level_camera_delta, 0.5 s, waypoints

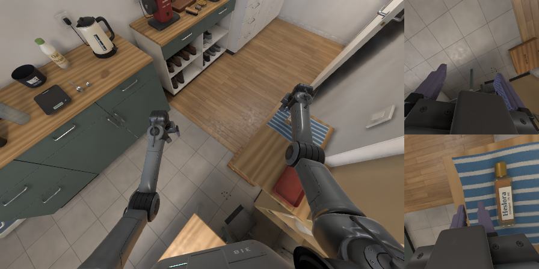R 528 727 494, 18 96 20, 74 0 -68, 24. L -194 746 313, 0 100 0, 98 0 18, 94. Base. Camera 787, 0 92 39, 100 0 0

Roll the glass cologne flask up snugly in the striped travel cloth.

R501545499 L500500500 B500500500
